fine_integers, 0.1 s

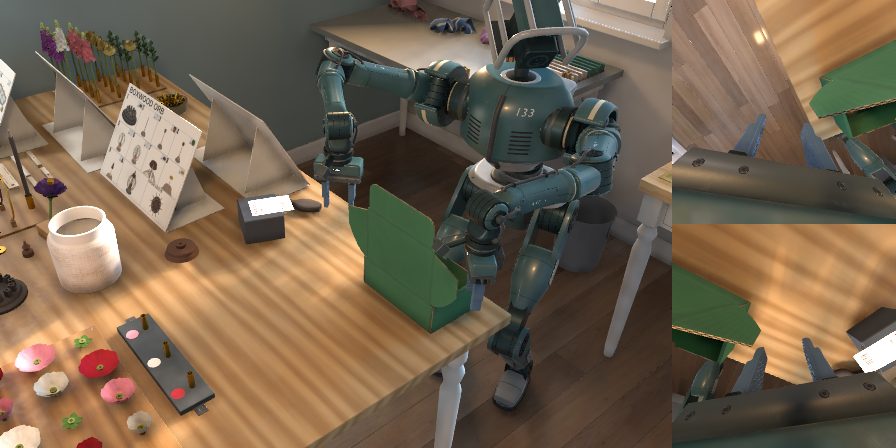R 516 -222 188, 0 1 -100, 42 -91 -1, 50. L 629 202 190, 0 0 -100, -82 -57 0, 50. Base. Camera 1647 609 1109, -66 -49 -57, -60 80 0
51568,-22248,18811,-30606,-6745,-42,4997,62884,20218,18974,-27875,14486,-33,4982,0,0,0

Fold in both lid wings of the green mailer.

51668,-22048,18811,-30614,-6730,-49,4997,62842,19939,18974,-27875,14486,-33,4982,8,21,0
